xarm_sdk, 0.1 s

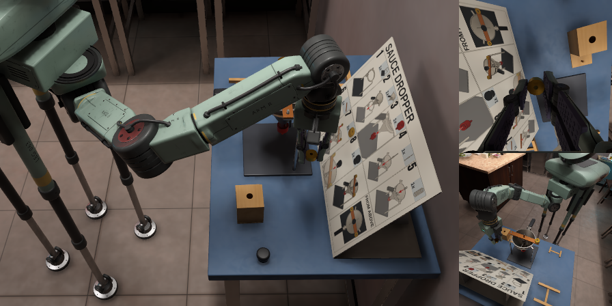R 796 45 1055, 3 -1 -100, -97 -24 -3, 23. Base. Camera 934 -579 1859, -29 54 -79, 90 44 -3
arm.set_servo_cartesian([796.1, 44.8, 1054.9, -178.4, -1.1, -76.4])
arm.set_gripper_position(165)
base.move(0.0, 0.0, 0.0)

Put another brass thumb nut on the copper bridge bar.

arm.set_servo_cartesian([792.8, 54.0, 1090.3, -178.0, -1.7, -57.7])
arm.set_gripper_position(121)
